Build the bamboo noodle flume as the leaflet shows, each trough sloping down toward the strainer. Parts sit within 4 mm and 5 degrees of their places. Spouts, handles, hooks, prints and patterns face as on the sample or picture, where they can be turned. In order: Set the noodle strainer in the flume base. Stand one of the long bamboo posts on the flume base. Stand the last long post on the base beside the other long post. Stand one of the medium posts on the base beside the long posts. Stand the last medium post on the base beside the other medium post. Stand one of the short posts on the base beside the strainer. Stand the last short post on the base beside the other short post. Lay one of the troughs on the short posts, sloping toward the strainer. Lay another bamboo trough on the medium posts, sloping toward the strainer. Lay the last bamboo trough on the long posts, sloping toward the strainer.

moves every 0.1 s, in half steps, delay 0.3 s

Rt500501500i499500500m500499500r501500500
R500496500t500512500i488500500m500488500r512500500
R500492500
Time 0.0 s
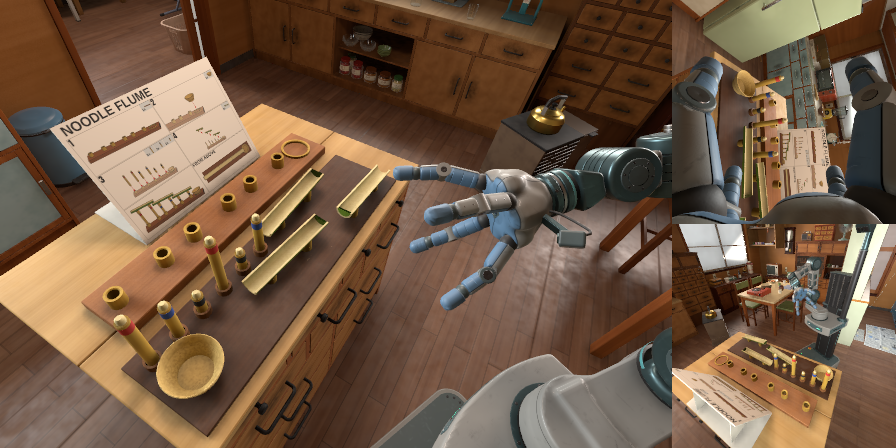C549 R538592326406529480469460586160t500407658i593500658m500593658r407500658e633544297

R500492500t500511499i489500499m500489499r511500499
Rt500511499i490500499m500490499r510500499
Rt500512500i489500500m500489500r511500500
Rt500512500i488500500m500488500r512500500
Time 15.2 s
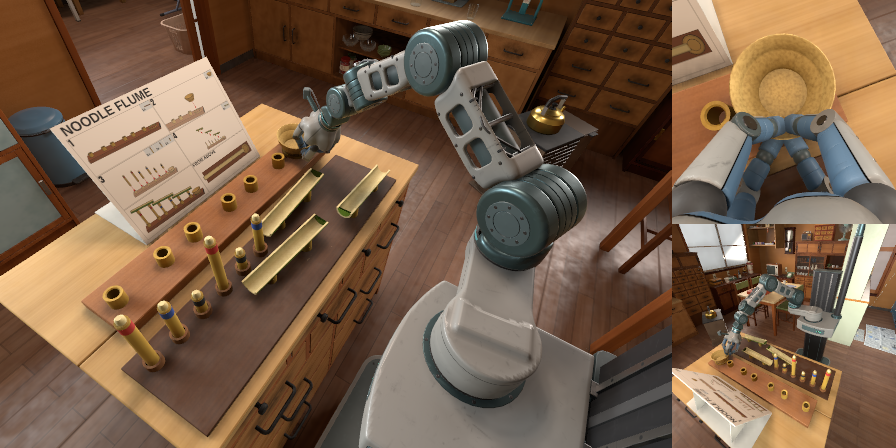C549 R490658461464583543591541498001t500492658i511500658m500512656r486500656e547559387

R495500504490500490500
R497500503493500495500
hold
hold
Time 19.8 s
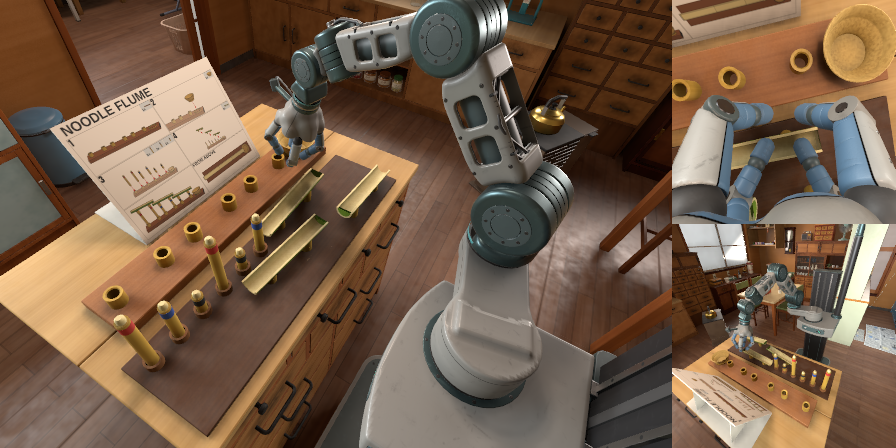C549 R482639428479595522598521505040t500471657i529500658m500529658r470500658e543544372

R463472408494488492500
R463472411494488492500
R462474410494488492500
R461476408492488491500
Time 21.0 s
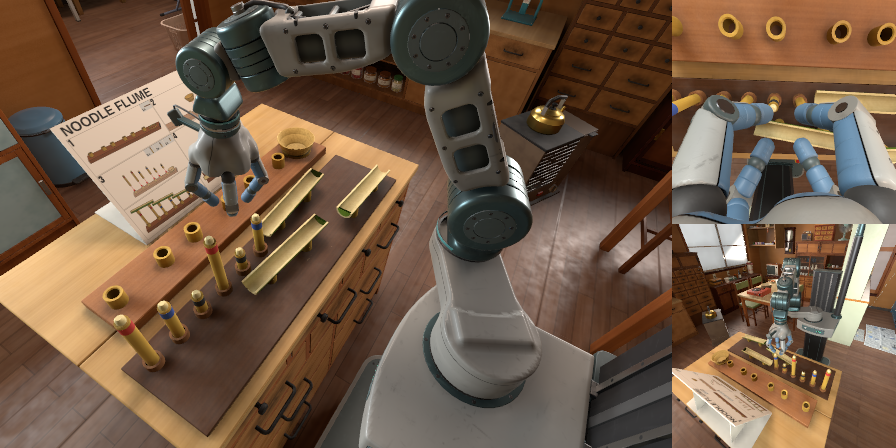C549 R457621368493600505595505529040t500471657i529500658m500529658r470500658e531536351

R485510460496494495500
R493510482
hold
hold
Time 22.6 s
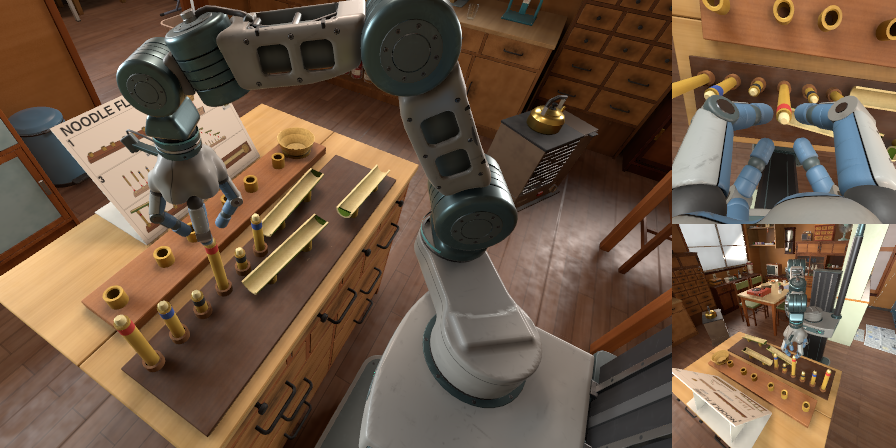C549 R451620351498600501593501537040t500471657i529500658m500529658r470500658e522537346

R503566500t500501500i498500500m500499500r501500500e487522503
R501570502t500505498i491500497m500491497r508500497
R500568500t500505500i494500500m500495500r505500500
R500558500i495500500m500496500r504500500
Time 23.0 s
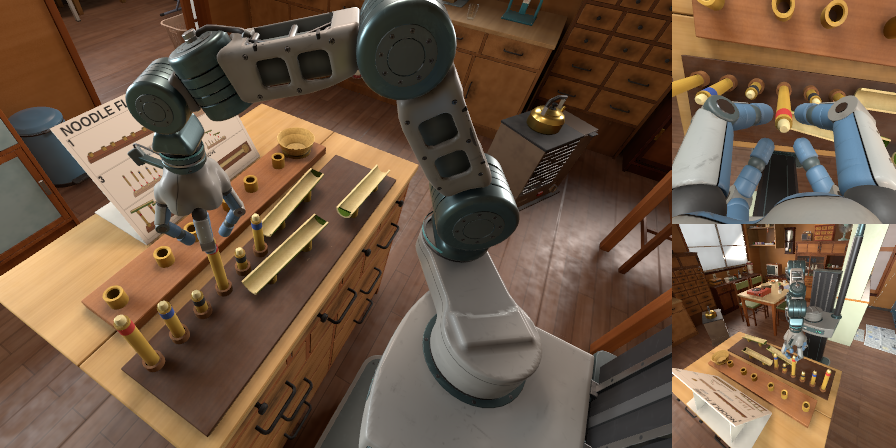C549 R451628351498600501593501537040t500471657i529500658m500529658r470500658e520539346

R500542500t500503501i497500501m500497501r502500501
R500522500t500504500i495500500m500496500r504500500
R500508500t500505500i495500500m500495500r504500500
Rt500505500i495500500m500495500r504500500
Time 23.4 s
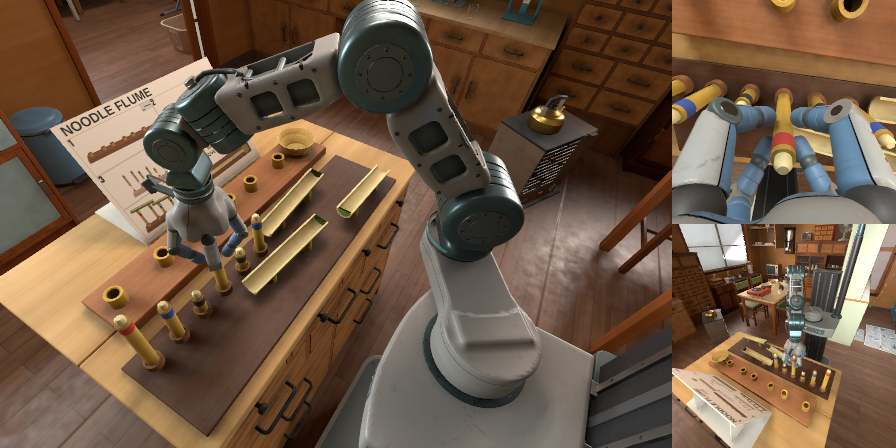C549 R451642351499600501593501537030t500475657i523500657m500524657r476500657e516543346

Rt500505500i495500500m500495500r504500500
Rt500501499i498500499m500499499r501500499
Rt500507496i487500493m500488494r512500494
Rt500514491i477500486m500477486r523500487
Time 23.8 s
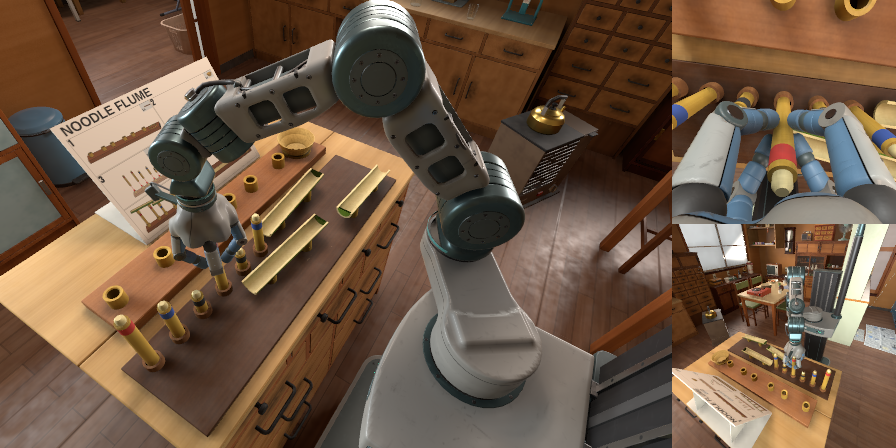C549 R451645351498600501593501537020t500480658i518500658m500519658r479500657e515544346

R500496500t500519489i471500481m500471481r529500482
R500476500i472500482m500472482r528500483
R498456501t500517491m500473483
R490442503500502500500
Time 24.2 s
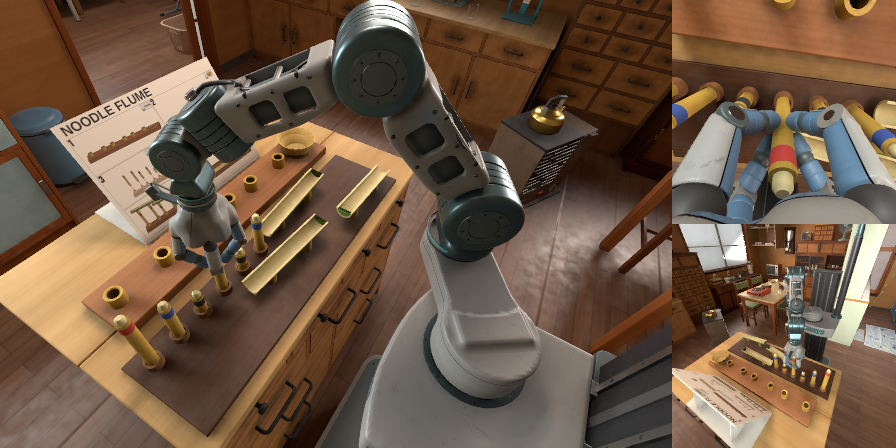C549 R451645351498600501593501537016t500482656i516500657m500518657r481500657e515544346

R476438509
R447452523500506500500
R421472534500510500500
R410484538499510498500e423540514
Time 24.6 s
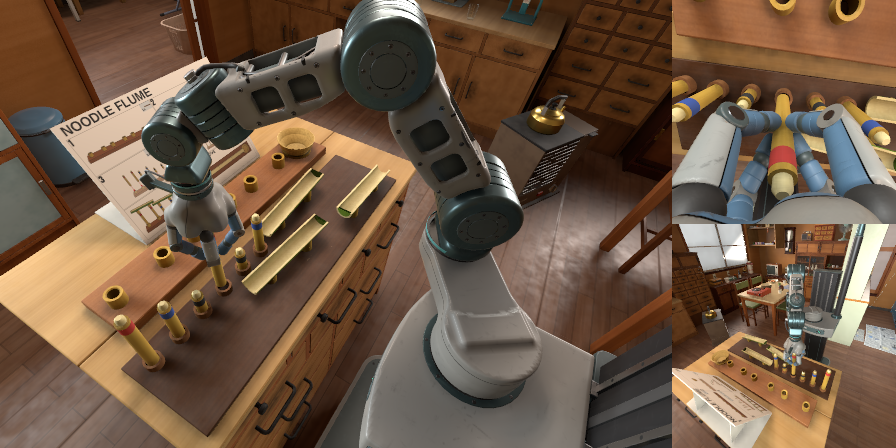C549 R451637351498600501593502537015t500483656i516500657m500517657r481500656e517542346

R407484538500510500500e419546512
R412486538501510502500e422546510
R419492533501510502500
R439504524500508500500
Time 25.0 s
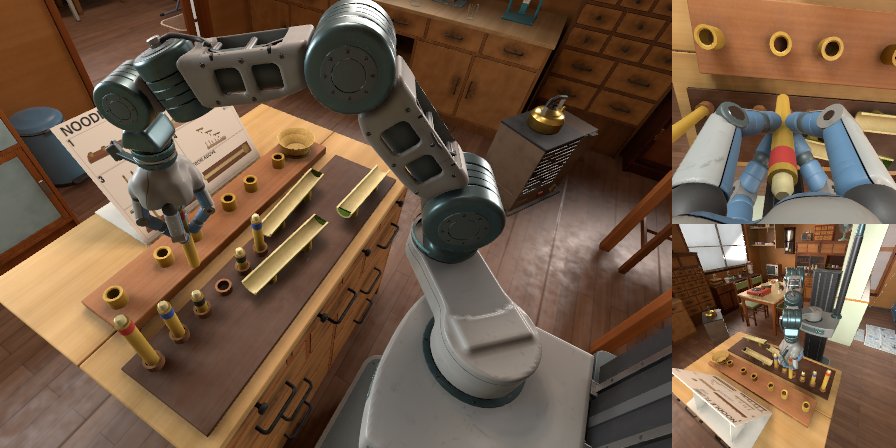C549 R436629357499600500595501531015t500483656i516500657m500517657r481500656e506546348

R462514516
R484510508501502502500
R495502504
hold
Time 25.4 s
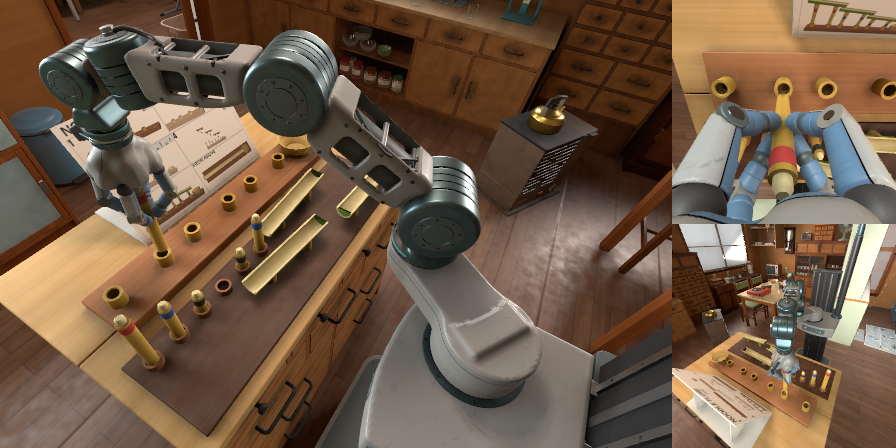C549 R419628364499600500597501524015t500483656i516500657m500517657r481500656e490555350

R500500500
hold
hold
R503512497
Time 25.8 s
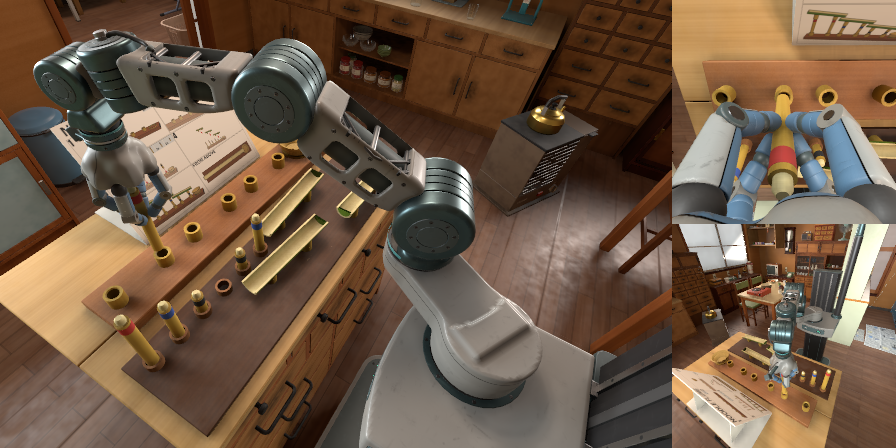C549 R417629366499600500597501523015t500483656i516500657m500517657r481500656e488557350

R506524498499500498500
R504526499
R501522502
R500522500
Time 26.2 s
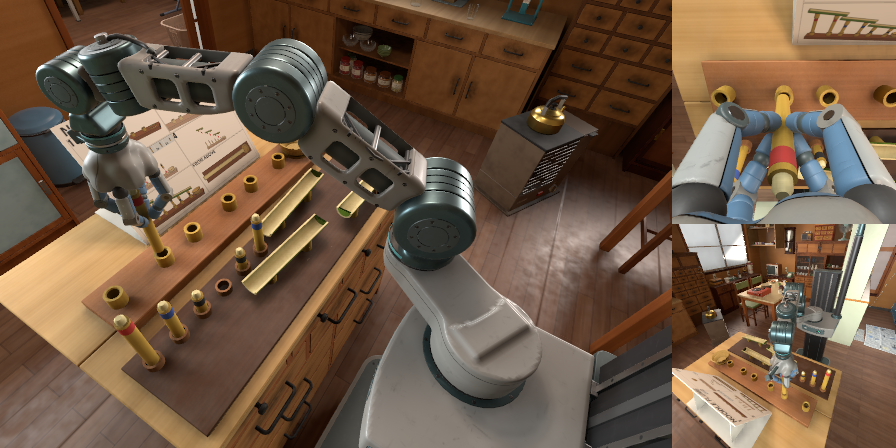C549 R417631365499600500597501523015t500483656i516500657m500517657r481500656e488557350

R500526500
R500534500
R500540500
R503538500
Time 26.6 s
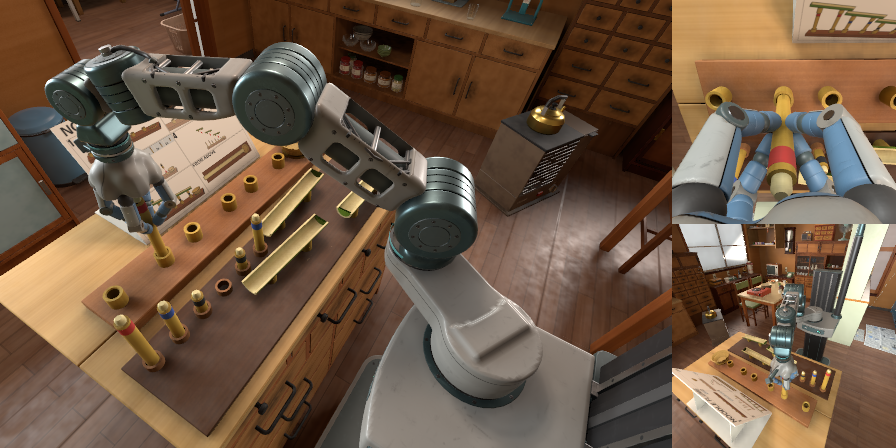C549 R418635365499600500597501523015t500483656i515500657m500517656r481500656e488558351

R503534500
R502524499
R502520499
hold
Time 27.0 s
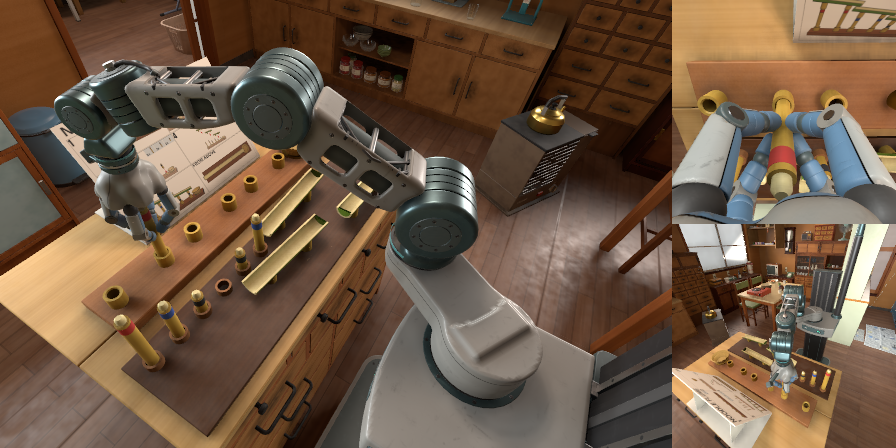C549 R418641366499600500597501523015t500483656i515500657m500517656r481500656e487560351

hold
R502510499t500509496i486500493m500486493r514500493
R502500499t500501500i499500500m500501500r499500500
R502498499t500498500i502500500m500502500r498500500
Rt500496500i504500500m500504500r496500500
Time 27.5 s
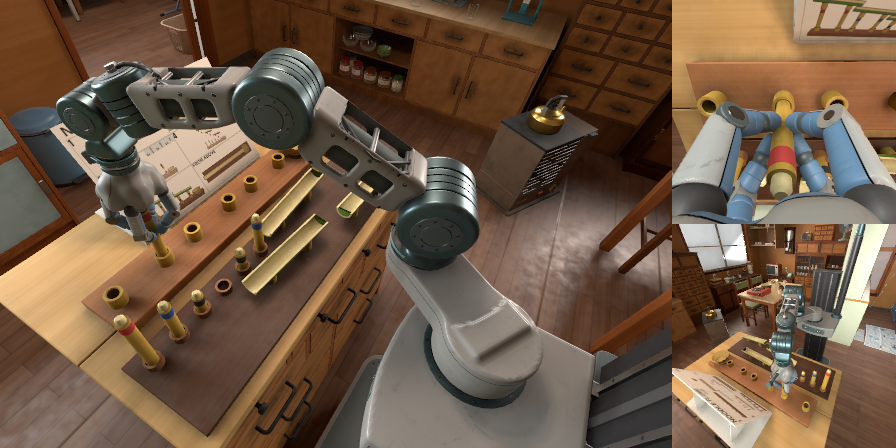C549 R418641366499600500597501523016t500483656i516500657m500517656r481500656e487560351

Rt500491500i512500500m500509500r492500500
R500492500t500489500i513500499m500510500r491500500
R500472500t500493501i509500500m500507501r495500501e503496500
R501448502e506490501
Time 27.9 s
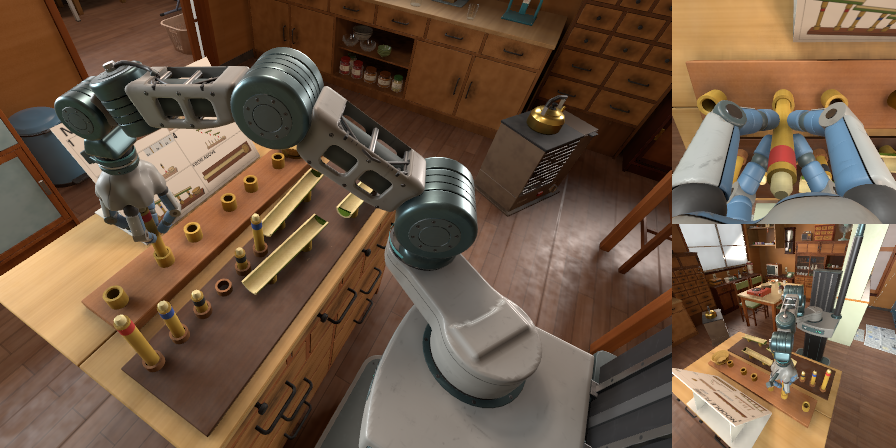C549 R418641365499600500597501523023t500479656i519500657m500521657r477500657e487560351

R501424502i500500501
R500410497
R504414473502494499500
R508426447502488499500
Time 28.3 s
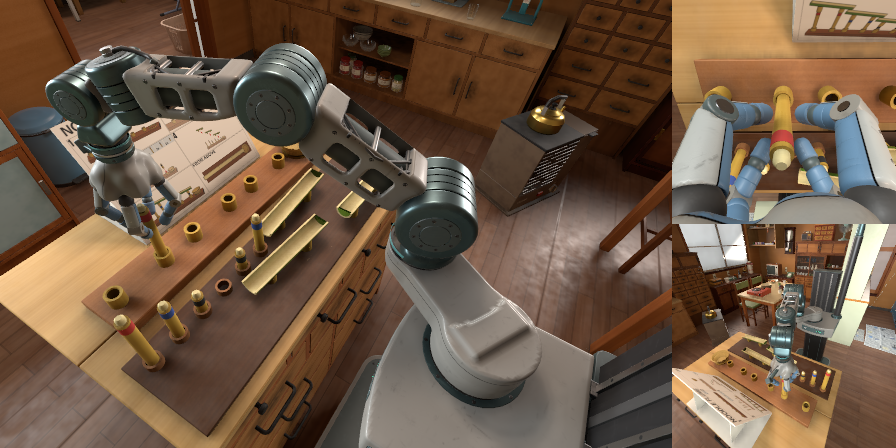C549 R418633366499600500597501523040t500470657i530500657m500529658r471500658e488559351

R512442420500482500500
R515458405500478500500
R518472397500478500500
R520484393500478500500e522484461
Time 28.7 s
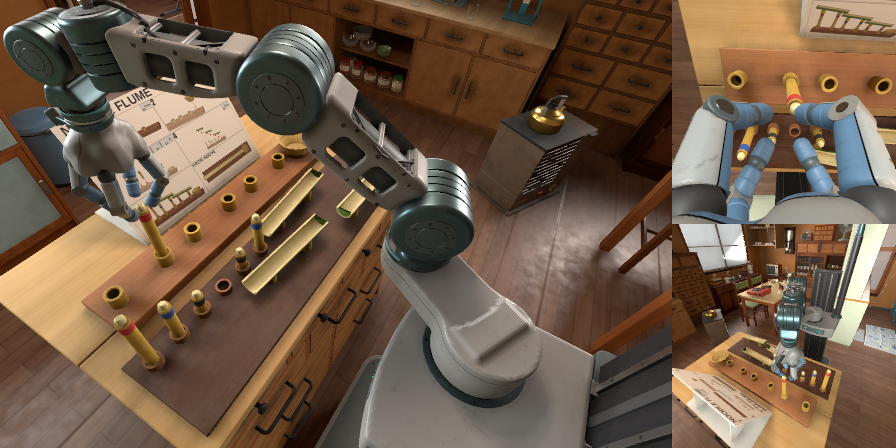C549 R419615358499600500596501529040t500470657i529500658m500529658r471500658e490552347

R522500394500476500500
R521514397500476500500
R517526401500478500500
R515534408500480500500
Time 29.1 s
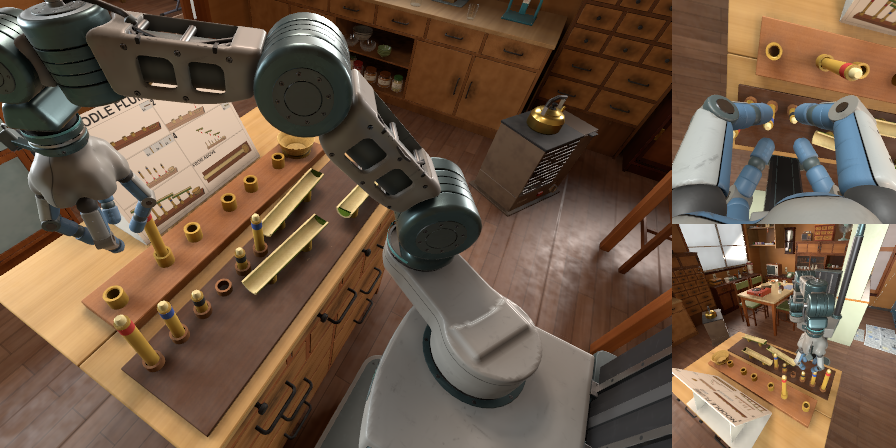C549 R423610335498600501589501545040t500470657i529500658m500529658r471500658e496546338

R512538433499484498500
R508534460499490498500
R502522483
R502508496498500501500
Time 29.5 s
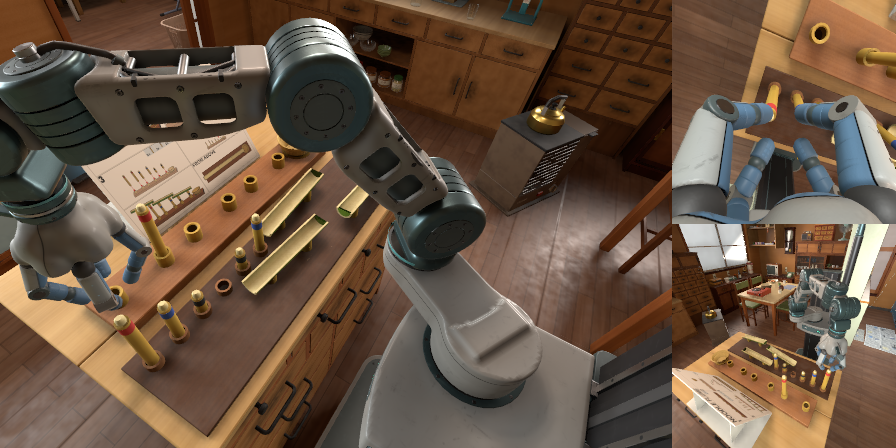C549 R427616315498600501581501559040t500470657i529500658m500529658r471500658e498544330

R500500500
hold
hold
hold
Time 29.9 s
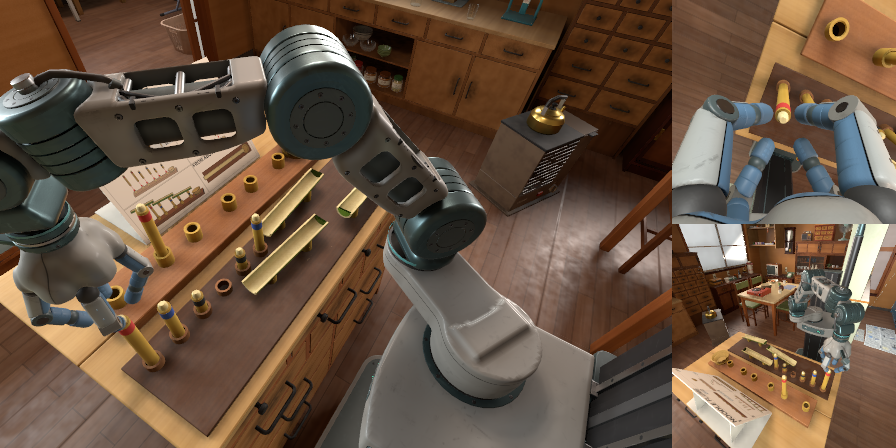C549 R427620311498600500579501561040t500470657i529500658m500529658r471500658e498545328

R502520499
R502542499
R502558499
R502566499t500504500i497500500m500497500r503500500
R500570500t500505498i492500497m500492497r508500497
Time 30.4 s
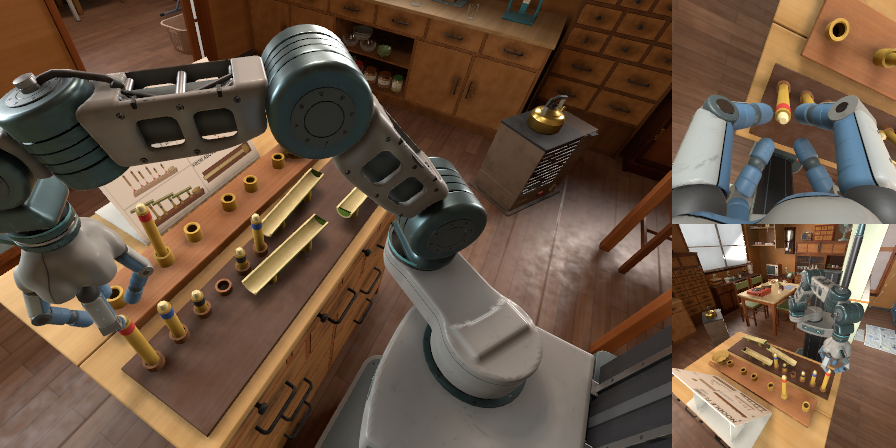C549 R427622311498600500579501561040t500470657i529500658m500529658r471500658e498545328

R501568502t500504500i495500500m500495500r505500500
R501558502t500504500i496500500m500496500r504500500e493528501
R500542500t500503501i498500501m500498501r502500501e492522499
R498522501t500504500i496500500m500496500r504500500
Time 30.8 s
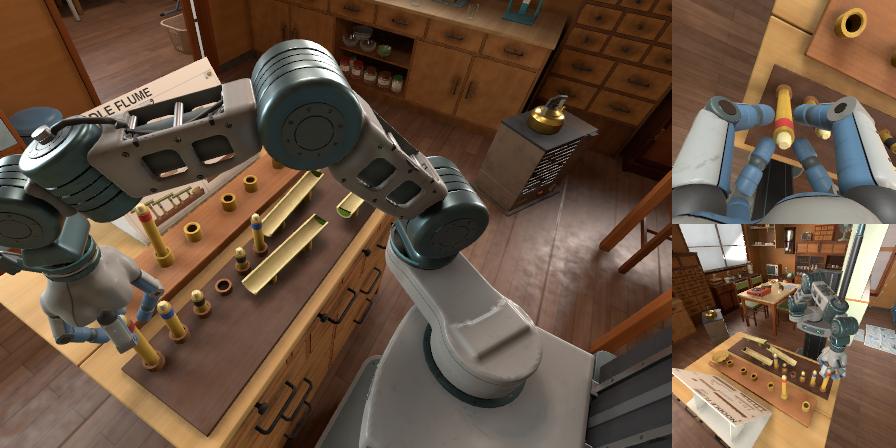C549 R428636311498600500579501561034t500473657i526500657m500526657r474500657e495549327

Rt500504500i496500500m500496500r504500500
Rt500505500i496500500m500495500r504500500
Rt500504500i496500500m500496500r504500500
Rt500501500i499500500m500499500r501500500
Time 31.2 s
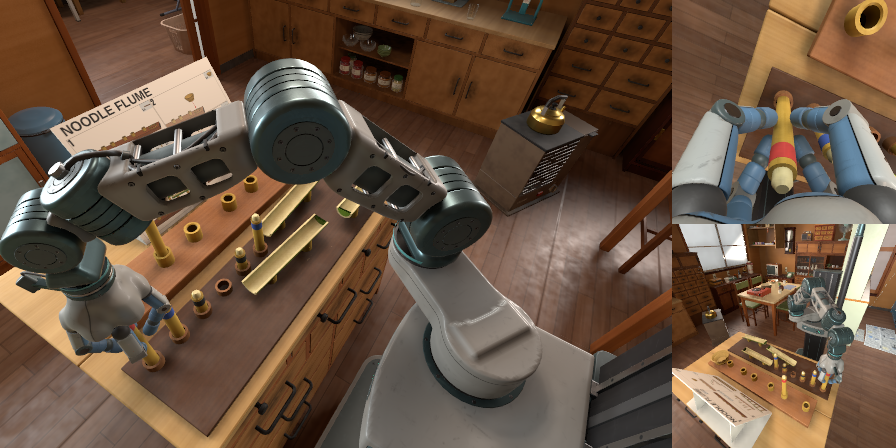C549 R427645311498600500579501561025t500478657i522500657m500522657r478500657e494553327

Rt500507496i489500494m500489494r511500494
Rt500514492i478500487m500478487r522500487
R500498500t500519489i472500482m500471482r529500482
R500478500t500517490r527500483
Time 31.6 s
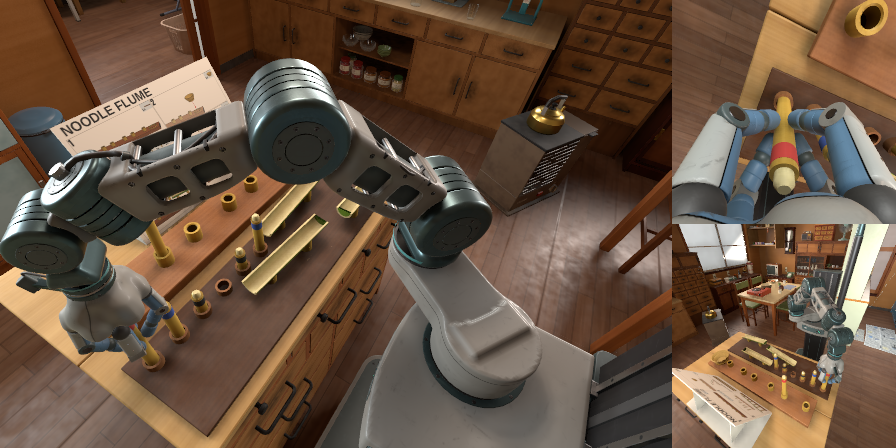C549 R427645311498600500579501561019t500481658i519500658m500519658r481500658e494553327

R498456501m500473483
R494440508500502500500
R481438521500506500500
R460454546500512500500
